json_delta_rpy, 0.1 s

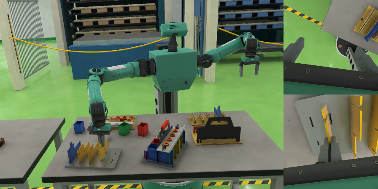R 623 -627 102, -1 2 -100, -38 -92 -2, 3. L 377 437 312, 0 0 -100, 0 -100 0, 110. Base. Camera 1841 -678 815, -91 21 -34, 25 97 -5

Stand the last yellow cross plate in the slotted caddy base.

{"right": {"position": {"x": 2.2, "y": -2.3, "z": -3.2}, "rotation": {"roll": -0.5, "pitch": 0.1, "yaw": 0.0}, "grip": 0.00}, "left": {"position": {"x": -0.3, "y": 0.1, "z": 0.1}}}
